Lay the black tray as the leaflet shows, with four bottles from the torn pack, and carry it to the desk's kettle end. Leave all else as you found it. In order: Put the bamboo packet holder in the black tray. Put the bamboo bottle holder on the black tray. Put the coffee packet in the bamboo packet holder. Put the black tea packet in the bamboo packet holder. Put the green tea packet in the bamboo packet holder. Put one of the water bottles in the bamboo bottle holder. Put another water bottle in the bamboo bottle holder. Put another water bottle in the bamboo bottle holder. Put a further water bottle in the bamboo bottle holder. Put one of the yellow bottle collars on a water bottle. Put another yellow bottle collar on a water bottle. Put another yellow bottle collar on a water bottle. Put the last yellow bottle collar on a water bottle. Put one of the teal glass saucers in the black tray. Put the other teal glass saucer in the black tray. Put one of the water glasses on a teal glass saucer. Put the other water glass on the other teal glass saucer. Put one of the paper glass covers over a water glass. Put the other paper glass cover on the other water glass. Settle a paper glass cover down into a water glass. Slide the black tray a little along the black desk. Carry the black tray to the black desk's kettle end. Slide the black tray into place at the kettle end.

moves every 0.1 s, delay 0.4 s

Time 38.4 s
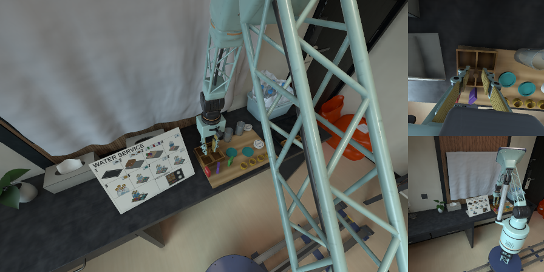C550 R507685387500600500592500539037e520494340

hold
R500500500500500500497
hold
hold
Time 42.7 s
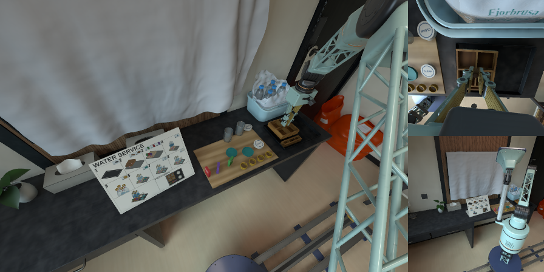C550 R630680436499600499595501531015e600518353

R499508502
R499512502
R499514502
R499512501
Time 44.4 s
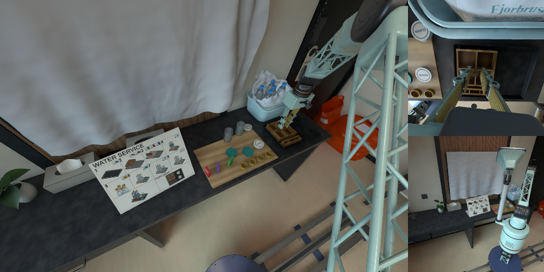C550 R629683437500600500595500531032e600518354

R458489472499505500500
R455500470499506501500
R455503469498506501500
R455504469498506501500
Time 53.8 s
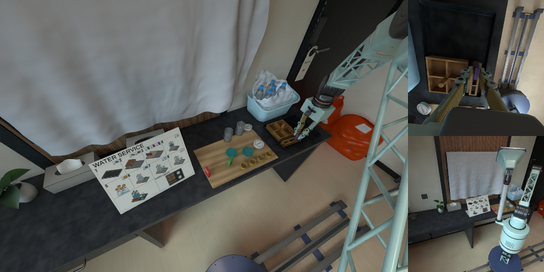C550 R649688419500600500538500408023e614517347

hold
hold
R500494500
R498486499
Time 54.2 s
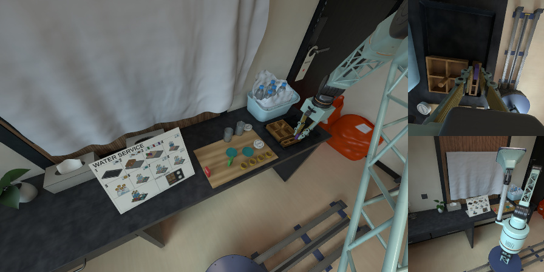C550 R649688419500600500538500408023e614517347

R490477495500497500500
R479474491500493500506
R465480485500488500500
R454491480500484500500
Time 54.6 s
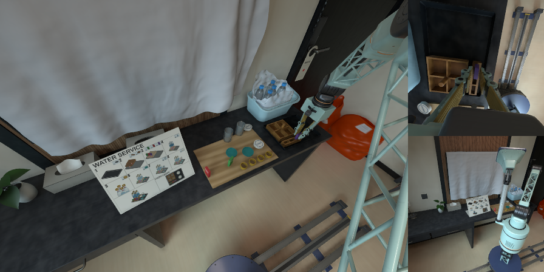C550 R648685418500600500538500408023e613515346

R450499478499483500500
R449498479499483500500
R449498479499483501500
R449498478498482501500
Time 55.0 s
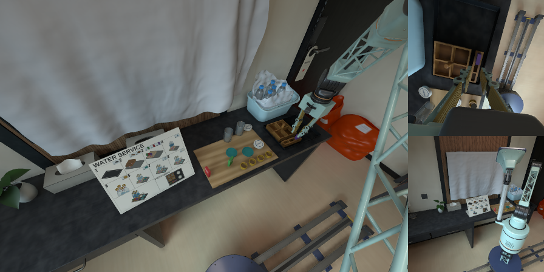C550 R635678412500600501553501415029e605503341

R449499478498482501500
R448499478498483502500
R449499478499483502500
R450499479499483502500
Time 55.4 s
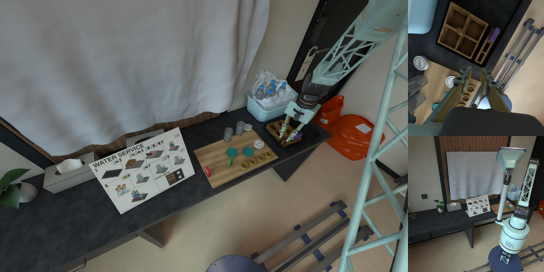C550 R614677403502600501572500431029e592495339

R449499478498482501500
R449499479498482501500
R448499479499483501500
R449499478499483502500
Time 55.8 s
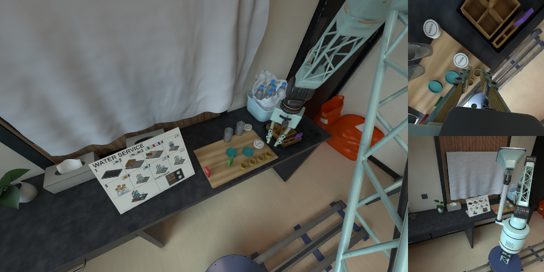C550 R592676394501600502588500452029e579489337

R449499478499483502500
R450499479499483502500
R449499478498482501500
R449498478498482501500
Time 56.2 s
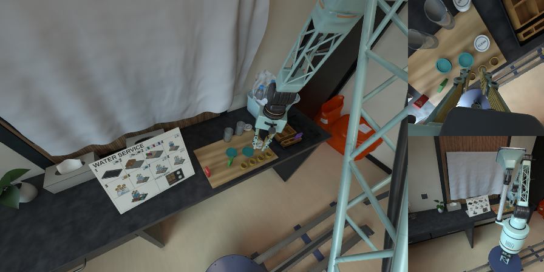C550 R571676384502600501597499476029e564484335

R449498479499483502500
R449499479499483502500
R449500478499483502500
R449500479499483502500
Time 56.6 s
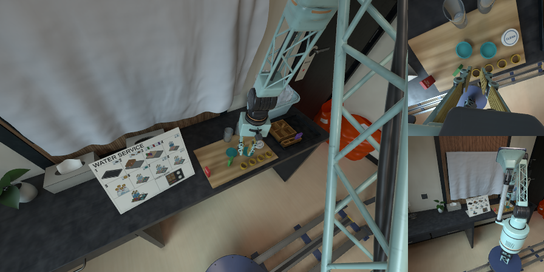C550 R549675375502600501600498501029e549481332

R449499479499482502500
R449498479499483501500
R452499480499484501500
R458500482498486502500
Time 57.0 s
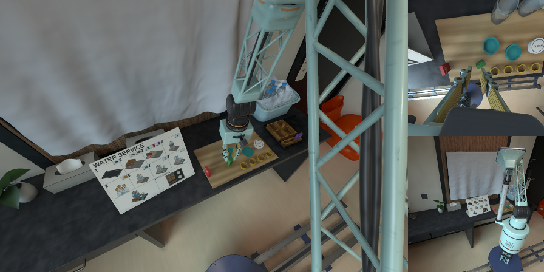C550 R528675366501600501597498526029e534478328

R473505489498491502500
R486509495499496502500
R496509500
R499504501
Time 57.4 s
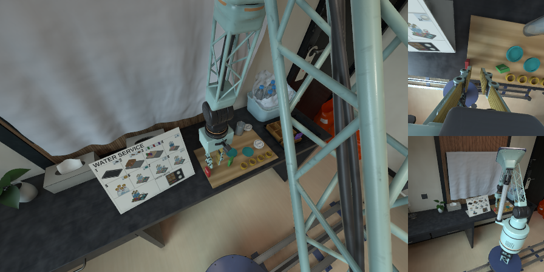C550 R509674357502600501588498548029e519477322

hold
hold
R500505500
R500511500
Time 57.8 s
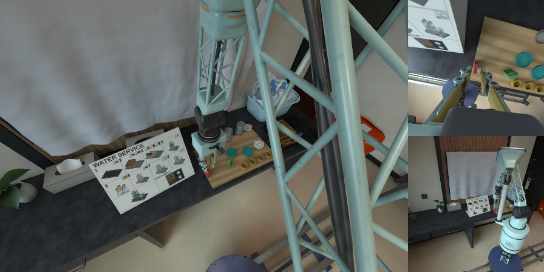C550 R505677356500600500586499551029e516479324

R499519500
R499523500500499500500
R499521500
R499515500
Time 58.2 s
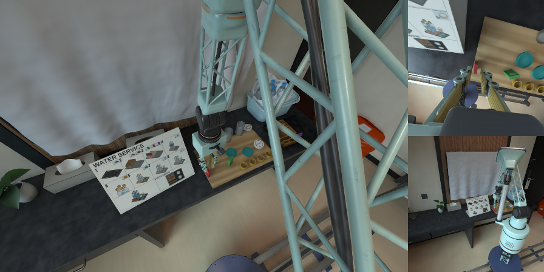C550 R505679356500600500586500551029e516481326

R499506500
R500502500
hold
R500500500500500500482
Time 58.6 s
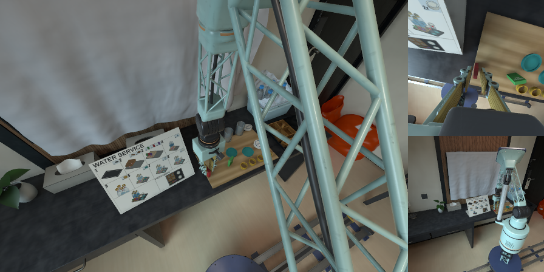C550 R505687356500600500585500552029e513488332

hold
hold
hold
hold
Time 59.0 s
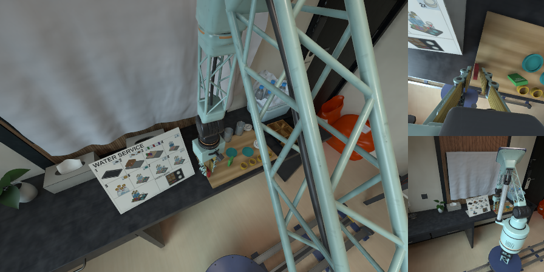C550 R505688356500600500585500552028e513488332

hold
R500494500
R501486500
R502472500
R506463503500499500500
R517459507500495500500
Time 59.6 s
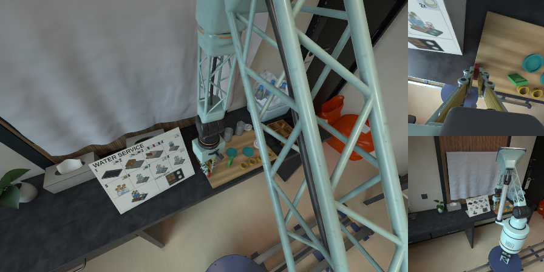C550 R505688356500600500585500552012e513487332

R529463513499491500500
R541477518499488500500
R548490521499486500500
R552501522500485499500
